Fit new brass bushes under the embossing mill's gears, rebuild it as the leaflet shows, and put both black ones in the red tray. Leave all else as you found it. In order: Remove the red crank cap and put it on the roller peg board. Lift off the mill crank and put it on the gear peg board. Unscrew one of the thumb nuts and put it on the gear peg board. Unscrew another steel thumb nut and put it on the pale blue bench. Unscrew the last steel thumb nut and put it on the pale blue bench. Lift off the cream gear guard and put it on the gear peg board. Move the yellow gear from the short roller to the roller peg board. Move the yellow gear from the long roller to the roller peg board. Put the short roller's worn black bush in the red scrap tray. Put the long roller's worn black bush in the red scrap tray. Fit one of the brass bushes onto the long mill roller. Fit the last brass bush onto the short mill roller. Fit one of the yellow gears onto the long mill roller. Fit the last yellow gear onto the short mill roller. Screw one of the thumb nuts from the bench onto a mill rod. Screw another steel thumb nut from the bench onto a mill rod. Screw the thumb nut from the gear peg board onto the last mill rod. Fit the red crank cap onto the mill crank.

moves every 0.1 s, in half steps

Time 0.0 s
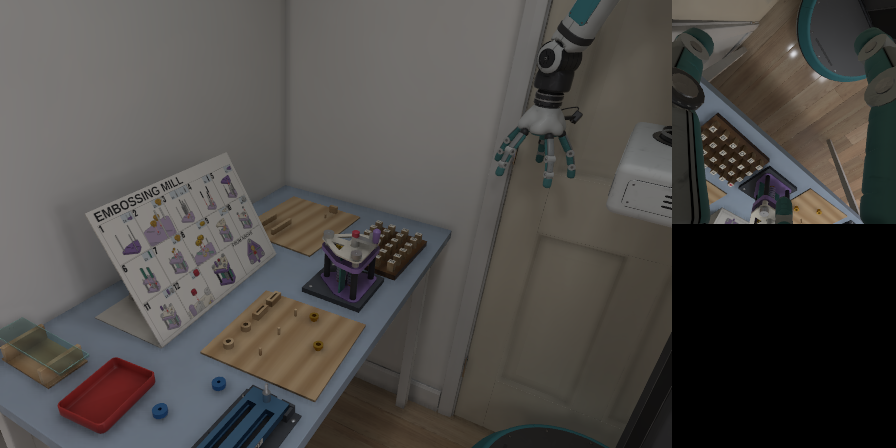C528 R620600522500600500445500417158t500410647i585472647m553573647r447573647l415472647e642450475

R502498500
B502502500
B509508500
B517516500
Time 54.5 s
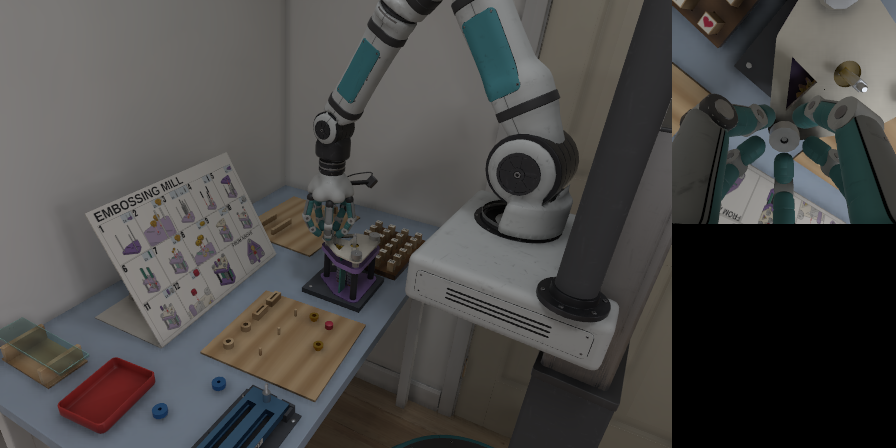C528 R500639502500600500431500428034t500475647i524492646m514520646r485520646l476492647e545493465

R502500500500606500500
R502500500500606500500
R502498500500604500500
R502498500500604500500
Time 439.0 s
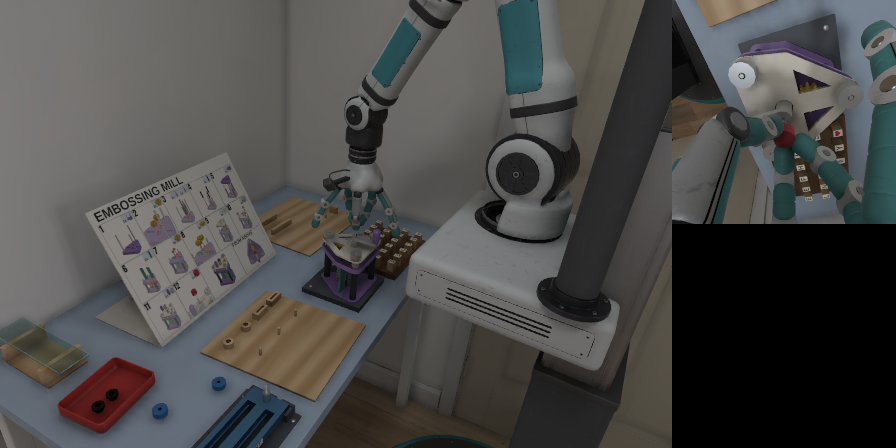C528 R516628494500600500515500599012t500486646i590471645m509512646r492511646l410471645e561484453

R502510500500508500500
R502510500500508500500
R504510499500508500500
R502508500500506500500
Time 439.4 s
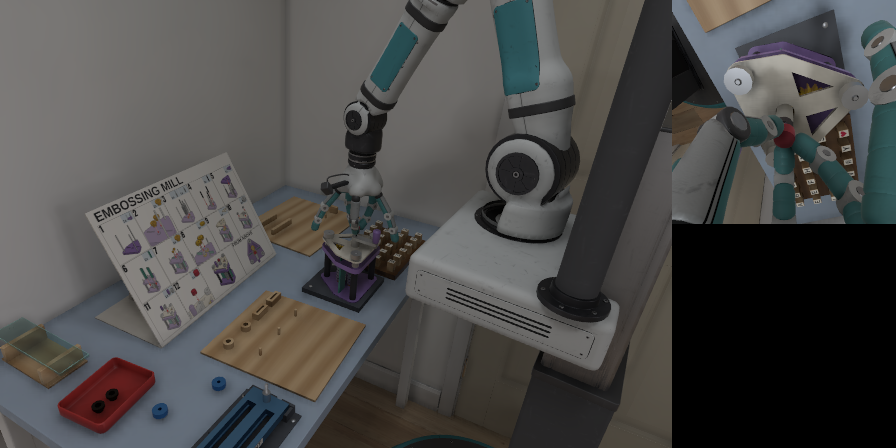C528 R516631494500600500521500598012t500486646i590471645m509512646r492511646l410471645e559484455

R502508501
R502506501
R502506500
R502504500
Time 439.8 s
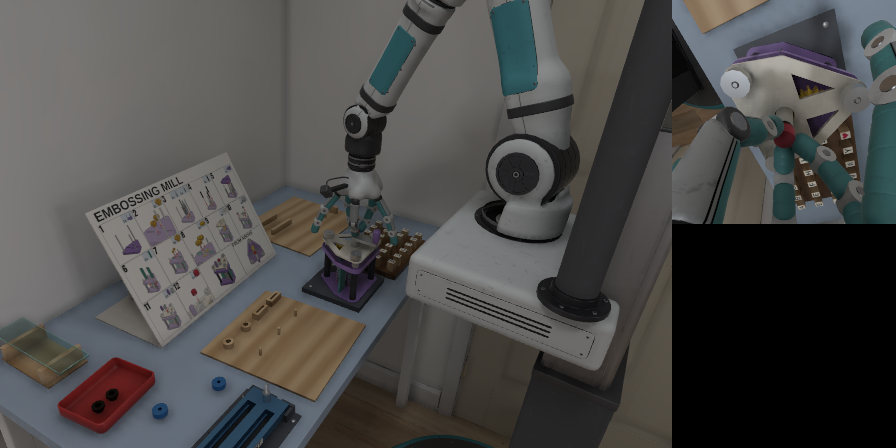C528 R516633494500600500522500598012t500486646i590471645m509512646r492511646l410471645e558485456

R502504500
R502504501
R502504501
R502504500
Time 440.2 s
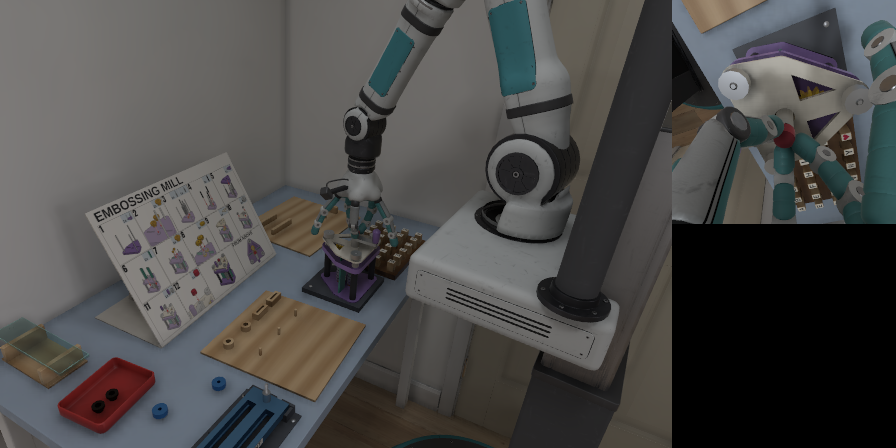C528 R516633494500600500522500598012t500486646i590471645m509512646r492511646l410471645e557486457

R502504500
R502504500
R502508500
Rt501515491m491490493r506489493l501500500
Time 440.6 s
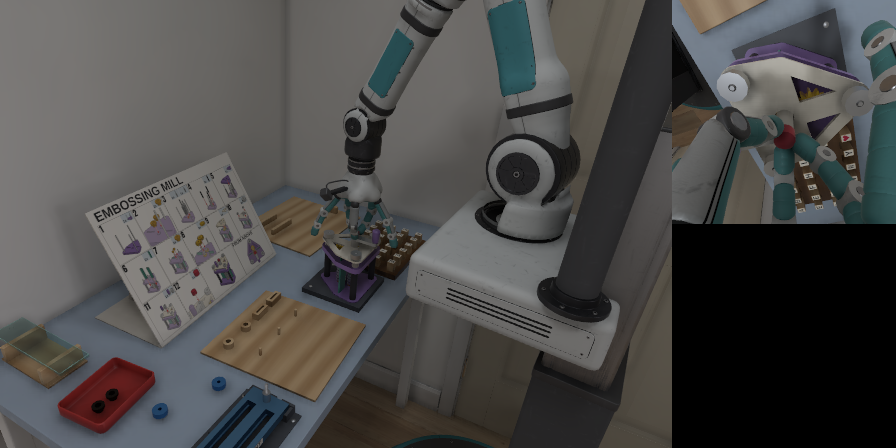C528 R516634494500600500522500598012t500486646i590471645m509512646r492511646l410471645e556486457

R504506499
hold
hold
R502500500
hold
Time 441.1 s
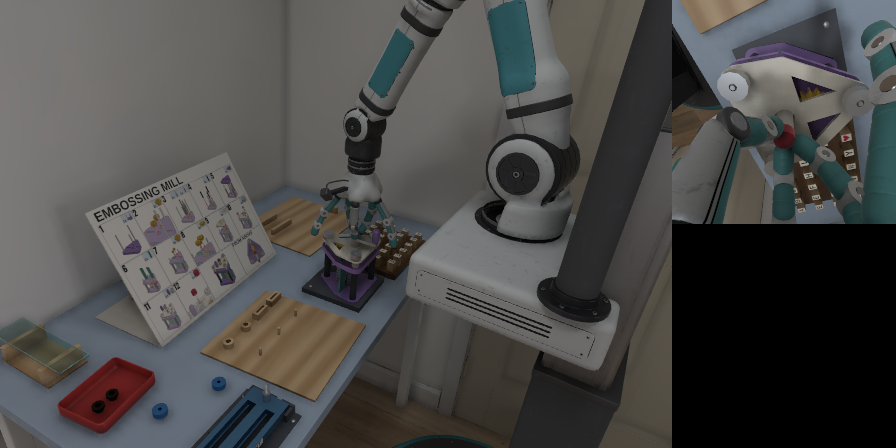C528 R516634494500600500522500598012t500486646i590471645m508512646r492511646l411471645e557486457

hold
R502500501
R502498500
R502500500
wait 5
R502498500
hold
Rt500508495m496494496r504494496
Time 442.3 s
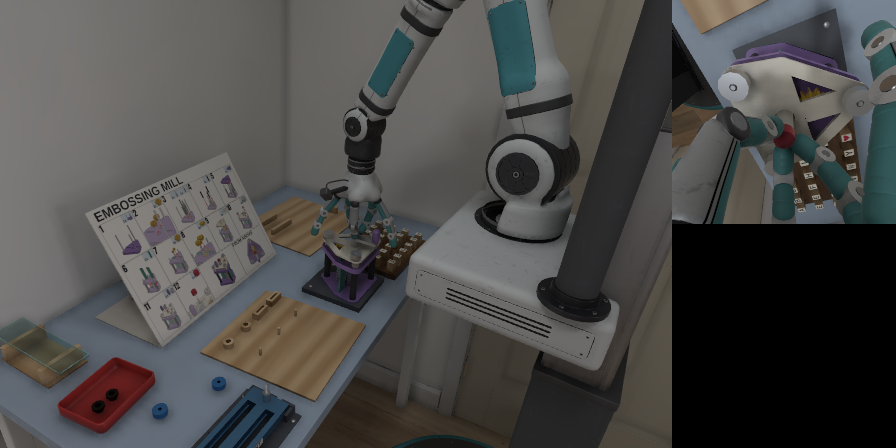C528 R516634494500600500522500598013t500485646i590471645m508512646r491512646l411471645e557486457

Rt500501500m500499500r501499500
Rt500499500m500501500r500501500
Rm500501500
Rt500500499m500501499r499500499
Rt500499499m501501499r499501499
Rt500495500i501500499m503504500r497504500l498499499
Rt500493500i511496494m504504500r496506500l489496494
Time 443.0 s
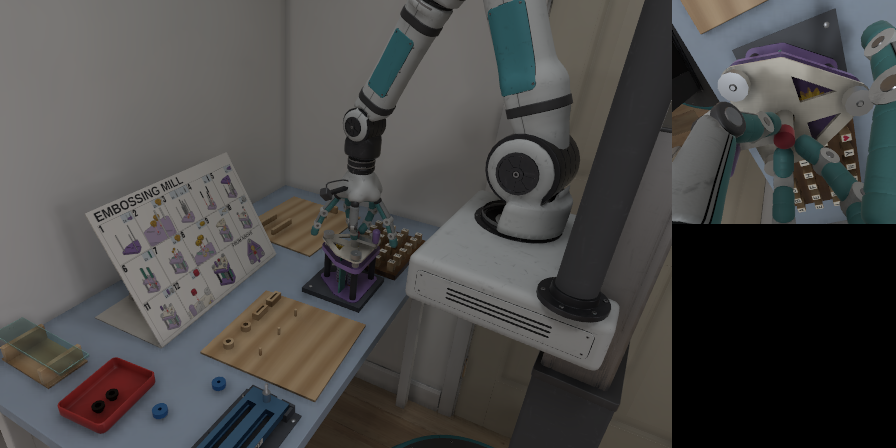C528 R516634494500600500522500598019t500482646i590471645m510515646r490514646l411471645e557486457

Rt500495501i516495490r497504501l487496492
Rl484495490
R502496501i511496491l487496491
R502486501i508497494m500501501l490497492
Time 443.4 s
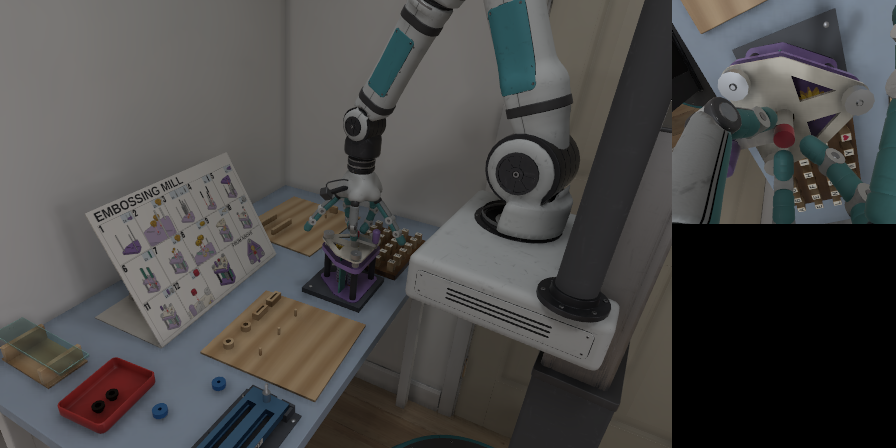C528 R516634494500600500522500598028t500477647i606466635m513518646r487518647l393466634e557486457

R504466499i507498495l494498495
R504434499
R505408497t500497500i501500499m502502500r498503500
R509392494t500494500m504505500r496506500
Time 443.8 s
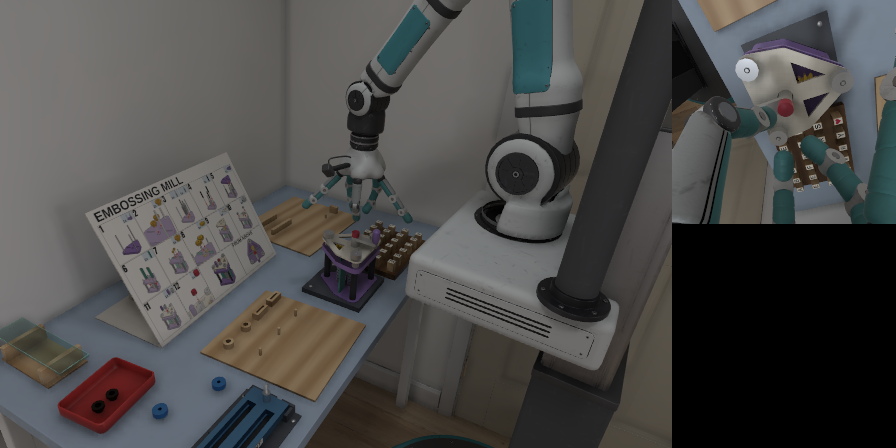C528 R516618493500600500522500598032t500476647i612464630m514519647r486519647l387464629e566482448

R514392490t500491500i501500499m506507500r494508500
R520402483t500490500i503499497m507509500r494509500
R526426479t500489500i503499497m507509500r493509500
R526458479t500489500m507510500r493510500
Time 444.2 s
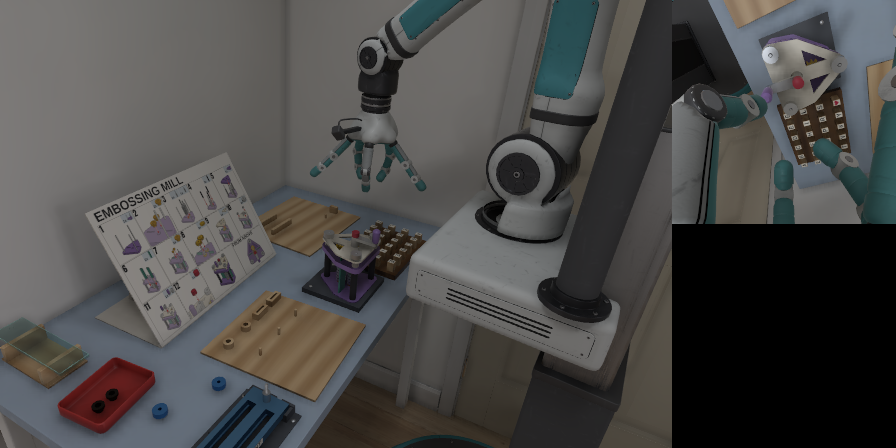C528 R520600490500600501522500598053t500465647i612464630m520528647r480528647l387464629e582480434

R519484485t500489500m507510500r493510500
Rt500491500m506508500r494508500
hold
hold
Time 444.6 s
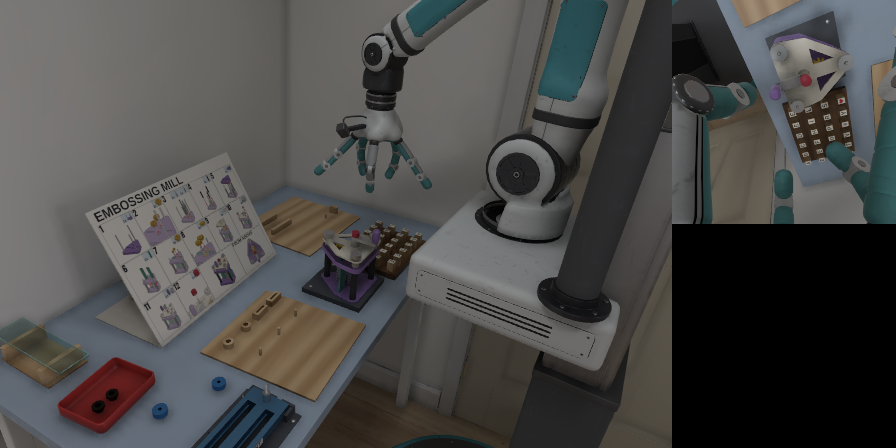C528 R522598488500600500522500598078t500453647i612464630m528538647r472538647l387464629e586480431

hold
hold
hold
hold
